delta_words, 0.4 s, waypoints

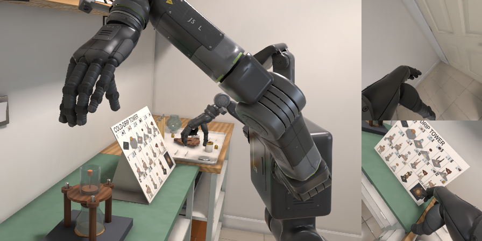R 93 474 1586, -2 100 -1, -99 -3 -15, 70, tips 15 4 125, 23 90 125, 6 89 126, -10 40 66, -21 39 59. L -132 129 583, 0 100 0, 43 0 90, 96, tips 15 12 123, 21 -106 124, 4 -106 125, -13 -107 122, -28 -104 102. Base. Camera 597, 1 23 97, 100 -6 0

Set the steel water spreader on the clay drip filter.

R right 55 down 60 away 106 tipaway 1 cw 1 open 1t500500500m500500500r500500500l500500500 L right 0 B500500500
